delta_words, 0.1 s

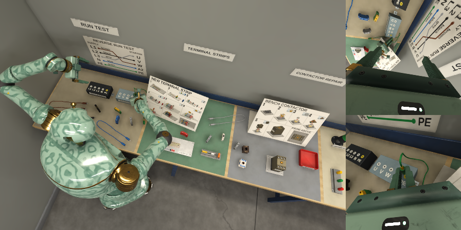R -222 1309 756, -30 57 76, 93 0 37, 12. L -462 989 716, 44 83 35, 0 -39 92, 110. Base. Camera 1415, 3 91 42, 100 -4 0

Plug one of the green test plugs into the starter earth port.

R down 11 close 11 L right 0 B500500500
